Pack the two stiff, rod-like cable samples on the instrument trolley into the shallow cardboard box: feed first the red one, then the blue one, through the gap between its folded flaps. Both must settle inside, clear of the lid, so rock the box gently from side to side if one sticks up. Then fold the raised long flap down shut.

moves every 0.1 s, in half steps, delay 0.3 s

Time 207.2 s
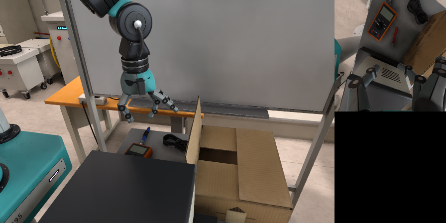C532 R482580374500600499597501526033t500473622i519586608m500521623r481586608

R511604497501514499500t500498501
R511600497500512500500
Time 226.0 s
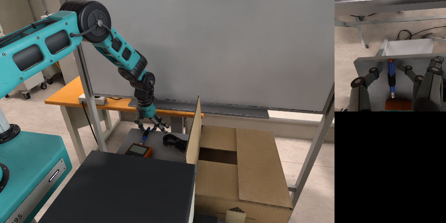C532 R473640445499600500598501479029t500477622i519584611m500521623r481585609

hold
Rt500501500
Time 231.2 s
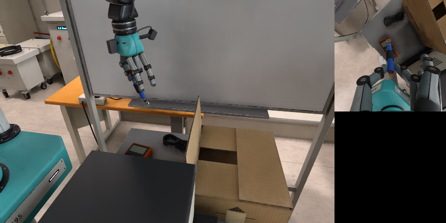C532 R476559398505600504565500424008t500489621i519565622m500511622r481566622

R538482478508534483500
R538486481507534482500
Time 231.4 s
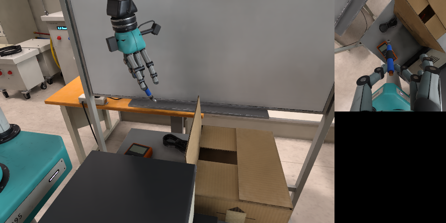C532 R479556396512599508555500417008t500489621i519565622m500511622r481566622

R542492483505534483500
R544498487505534483500
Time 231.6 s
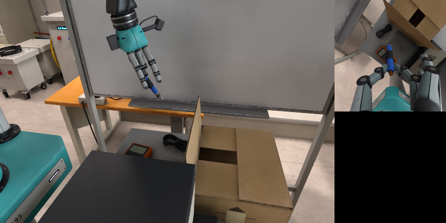C532 R483554393520598510545500410008t500489621i519565622m500511622r481566622

R549506490504534484500
R556518491503536486500
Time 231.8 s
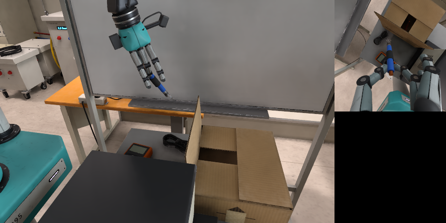C532 R487553391527596509533500406008t500489621i519565622m500511622r481566622

R566530489501536487500
R575544489500530489500
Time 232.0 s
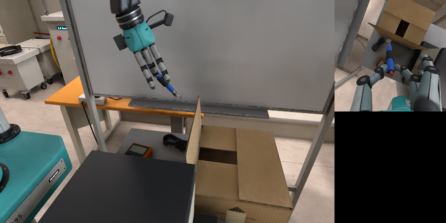C532 R492553390533594507521500402008t500489621i519565622m500511622r481566622

R578554489499522493500
R575558489499514499500
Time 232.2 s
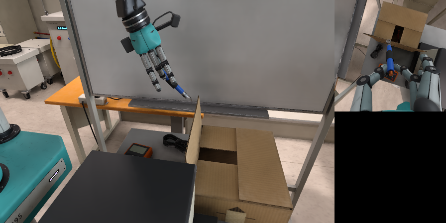C532 R499555389538592503508500400008t500489621i519565622m500511622r481566622

R565556491500508500500
R552550492501504501500
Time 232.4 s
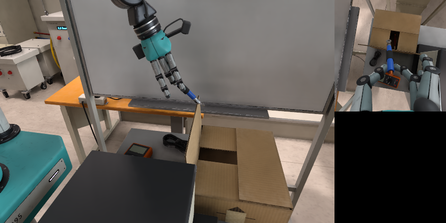C532 R507560387541591499498500400008t500489621i519565622m500511622r481566622

R538538495501502501500
R521520496
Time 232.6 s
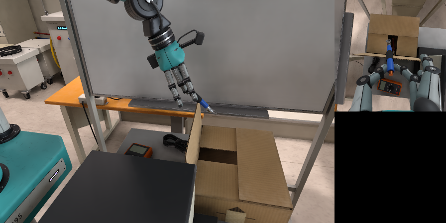C532 R515566386541591497493500400008t500489621i519565622m500511622r481566622

hold
R500500500
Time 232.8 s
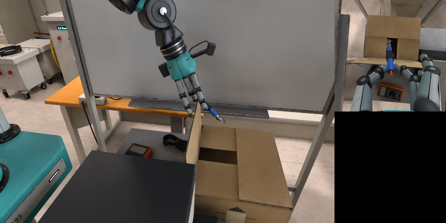C532 R520571385540591497492500400008t500489621i519565622m500511622r481566622

hold
R500502500t500518491m500472483
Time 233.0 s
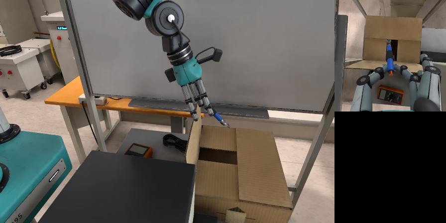C532 R522573385540591497491500400008t500489621i519565622m500511622r481566622

R504516499500500503500t500516492m500475486
R510532498500500506500t500514494m500477488
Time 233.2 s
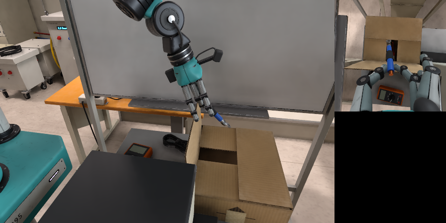C532 R522573385541591497492500400008t500489621i519565622m500511622r481566622

R517550497500500508500t500513494m500478489
R521558498502500510500t500512495m500480490
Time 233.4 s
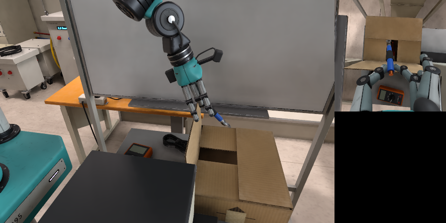C532 R522574385540592497492500400008t500489621i519565622m500511622r481566622

R523562497502500510500
R523560497500500508500t500512495m500481491
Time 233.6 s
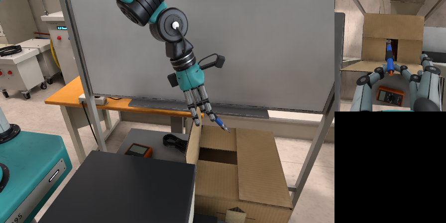C532 R523579385537593497492500400008t500488621i519565622m500511622r481566622

R524558498500500506500
R525558497501500504500t500511495m500482491
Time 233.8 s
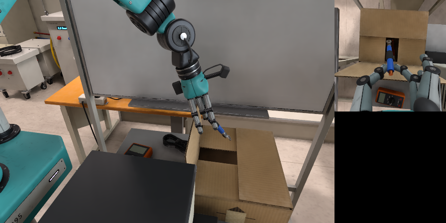C532 R526586385534594497491500400008t500488621i519565622m500511622r481566622

R527554498500500503500
R527548498
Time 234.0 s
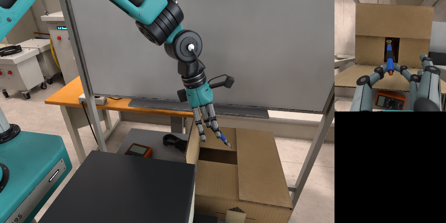C532 R528592384531595497491500400008t500488621i519565622m500511622r481566622

R525544500
R525542500501500501500
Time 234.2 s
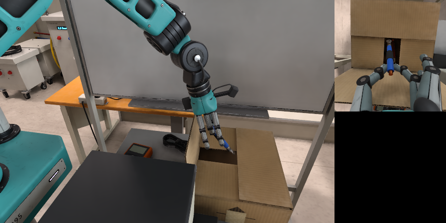C532 R531598384530595497491500400008t500488621i519565622m500511622r481566622

R524540501
R523536500
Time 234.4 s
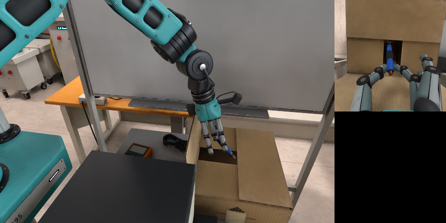C532 R534603384530595497491500400008t500488621i519565622m500511622r481566622

R520532500
R518528498m500483492
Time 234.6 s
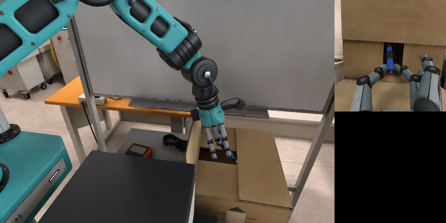C532 R536607384529596497491500400008t500488621i519565622m500511622r481566622

R516524498
R511518500
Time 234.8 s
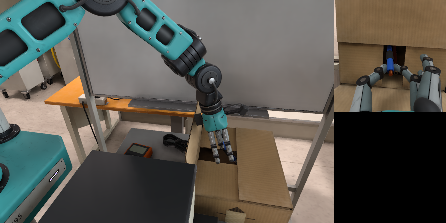C532 R539611384529596498491500400008t500488621i519565622m500511622r481566622

R506510500
R503502500
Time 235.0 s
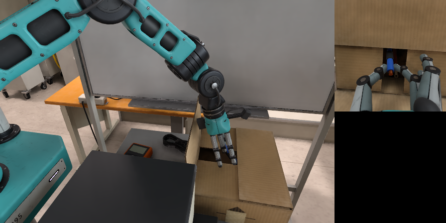C532 R540613384529596498492500400008t500488621i519565622m500511622r481566622

hold
hold
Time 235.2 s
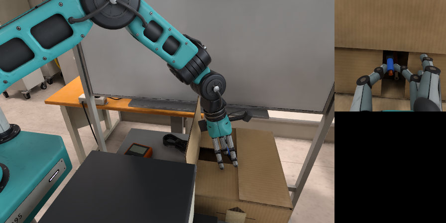C532 R541615384529596498492500400008t500488621i519565622m500511622r481566622

Rt500508497m500487495
R500498500t500503499m500495498
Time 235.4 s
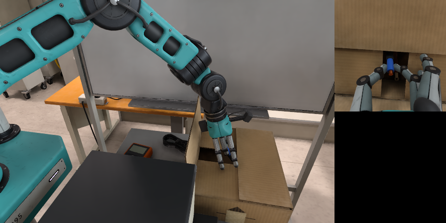C532 R541615384529596498492500400008t500488621i519565622m500511622r481566622

R500496500t500499500m500501500
R497496500
Rt500499500
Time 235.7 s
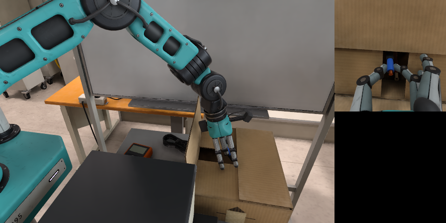C532 R541615384529596498492500400009t500488621i519565622m500512623r481566622

R499494501t500499500m500500499
R499474501t500497500m500502500
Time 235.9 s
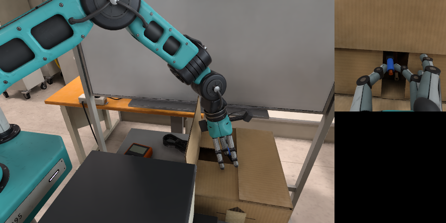C532 R541614384529596498492500400011t500487622i519565622m500513623r481566622

R496450501t500492500i500507497m500507500r500507497
R490426502499500496500t500491500i500512494m500508500r500512494
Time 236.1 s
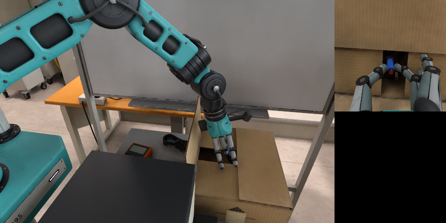C532 R541614384529596498491500400012t500486622i519565622m500514623r481566622

R480414503499500493500t500493500i500512493m500506500r500512493
R469410506498500490500i500513491r500509494
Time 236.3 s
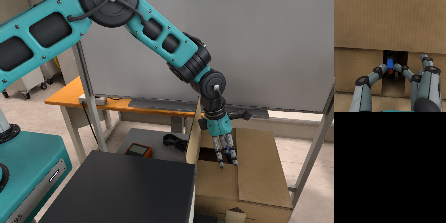C532 R541610384529596498491500400015t500485622i519565622m500515623r481566622

R459412508498502487500i500510493r500505496
R445422513500504483500i500508494r500506496
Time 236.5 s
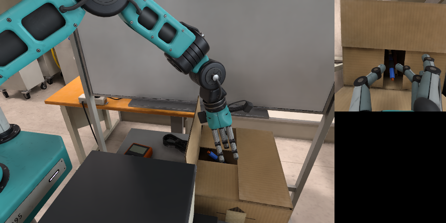C532 R539602384531595497492500400025t500480622i519573618m500520623r481574618

R434436514498506482500i500505496
R435454512497508483500
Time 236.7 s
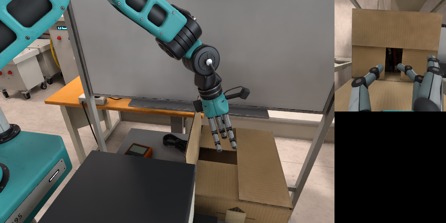C532 R536593385535594497491500400029t500478622i519579614m500521623r481577616

R446470512497508486500r500505495
R468486507
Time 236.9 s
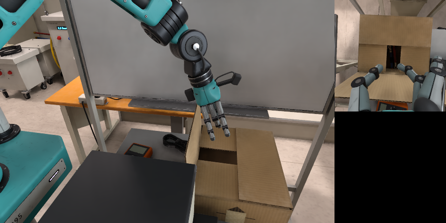C532 R530585386541591496490501401029t500477622i519585610m500521623r481580614

Rr500504497
hold
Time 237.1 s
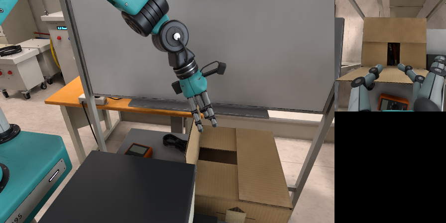C532 R523580387546588494487500401029t500477622i519586609m500521623r481582612

hold
R482500507500502497500
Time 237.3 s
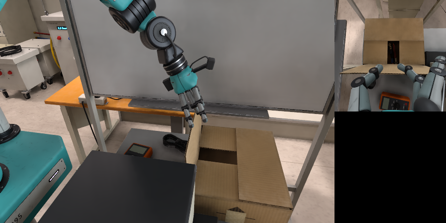C532 R520579388548587493485500401029t500477622i519586609m500521623r481584610

R459500516500504492500
R441504523497506486500
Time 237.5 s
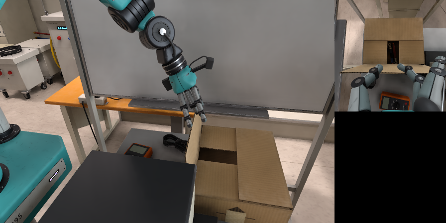C532 R520579388548588493485500401029t500477622i519586609m500521623r481587608

R434512525496508484500
R438528523496506482500
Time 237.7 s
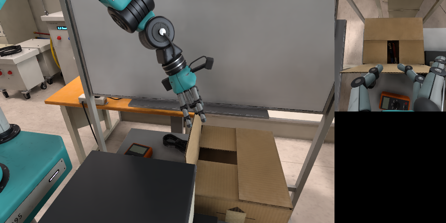C532 R518579389549587492485500401029t500477622i519586609m500521623r481586608

R451544516497504480500
R473558510497502483500
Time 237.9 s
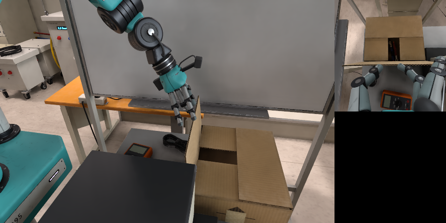C532 R511580391553584490482500402029t500477622i519586609m500521623r481586608

R499562504497502486500
R524556501
